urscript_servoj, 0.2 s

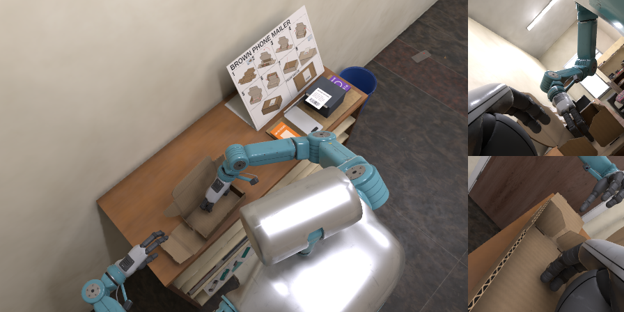R joints 49 29 -61 102 66 -63 -34, 418 -27 17, 10 1 -100, 1 100 2, 65, tips 14 6 124, 22 86 125, 4 86 125. L joints 19 35 -4 82 119 -89 -86, 413 224 84, 4 -73 -68, -3 68 -73, 72, tips 15 -3 124, 21 -90 125, 4 -90 125. Torso joints 332. Base. Camera -9 198 1223, 38 -29 -88, -69 -72 -6
servoj([0.8470, 0.5016, -1.0699, 1.7844, 1.1487, -1.1062, -0.5923]) # right
rq_move(82) # right
set_thumb([0.014, 0.006, 0.124]) # right
set_index([0.022, 0.086, 0.125]) # right
set_middle([0.004, 0.086, 0.125]) # right
servoj([0.3246, 0.6112, -0.0634, 1.4242, 2.0794, -1.5584, -1.5086]) # left
rq_move(63) # left
set_thumb([0.015, -0.003, 0.124]) # left
set_index([0.021, -0.090, 0.125]) # left
set_middle([0.004, -0.090, 0.125]) # left
set_torso([0.332])
set_base([0.000, 0.000, 0.0000])

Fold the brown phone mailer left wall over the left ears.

servoj([0.8226, 0.5059, -1.0721, 1.7544, 1.1576, -1.0732, -0.6317]) # right
rq_move(89) # right
set_thumb([0.016, 0.009, 0.124]) # right
set_index([0.021, 0.086, 0.126]) # right
set_middle([0.004, 0.085, 0.126]) # right
servoj([0.3479, 0.5806, -0.0683, 1.3087, 2.0928, -1.6062, -1.5887]) # left
rq_move(64) # left
set_index([0.021, -0.091, 0.125]) # left
